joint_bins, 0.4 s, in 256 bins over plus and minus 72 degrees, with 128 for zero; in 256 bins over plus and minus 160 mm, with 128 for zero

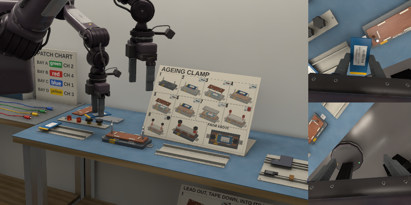R joints -27 136 41 120 -72 36 153, 413 -237 295, 0 0 -100, 0 -100 0, 110. L joints 104 32 -115 117 -69 3 0, 396 108 105, 0 0 -100, 13 -99 0, 43. Torso joints 732. Base. Camera -67 -1270 549, 44 86 -27, 89 -45 4

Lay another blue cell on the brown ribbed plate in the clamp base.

128 128 128 128 128 128 128 255 132 99 122 94 137 144 49 89 128 128 128 128
